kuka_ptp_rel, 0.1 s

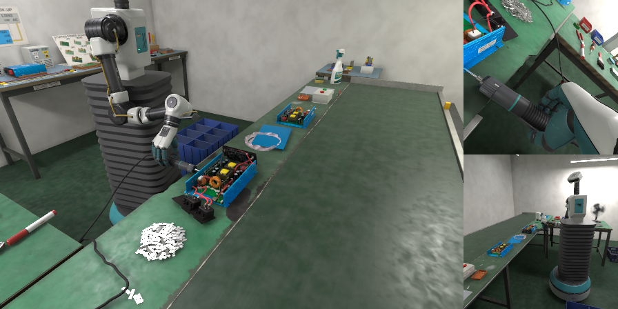R joints 8 8 99 -27 -109 93, 371 -368 21, 1 7 -100, -21 -98 -7, 33, tips 15 19 124, 21 67 126, 5 67 126, -13 67 122, -28 63 109. Torso joints 330. Base. Camera 864 -1184 556, -25 84 -48, 96 28 0

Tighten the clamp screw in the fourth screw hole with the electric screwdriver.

GRIP(17.8)
